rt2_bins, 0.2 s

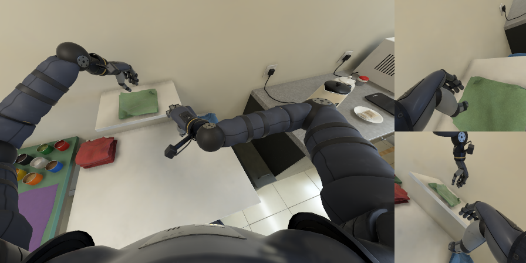R 462 56 365, 42 24 -88, 75 45 48, 72, tips 15 3 124, 21 91 126, 4 90 125, -12 91 122, -28 92 108. L 662 252 413, 17 -4 -99, -89 43 -17, 29, tips 15 -25 124, 21 -69 126, 4 -69 125, -12 -69 121, -28 -71 109. Base. Camera 124 -5 761, 60 -4 -80, -7 -100 0

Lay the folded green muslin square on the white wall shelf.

0 128 121 129 127 132 131 62 128 128 128 128 128 128 128 128 128 128 128 128 128 128 128 132 120 127 127 130 137 176 128 128 128 128 128 128 128 128 128 128 128 128 128 128 128 128 128 128
